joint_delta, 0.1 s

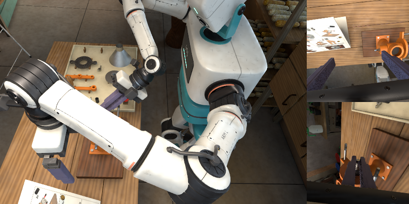R joints 109 -1 -105 116 -130 78 -148, 442 121 161, 72 27 -64, -67 1 -74, 11. L joints 134 50 -114 80 -65 106 -150, 470 350 311, 0 0 -100, 4 -100 0, 128. Torso joints 354. Base. Camera 305 577 835, -6 -59 -80, -100 2 6

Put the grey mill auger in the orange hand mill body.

R498487503484501498499490
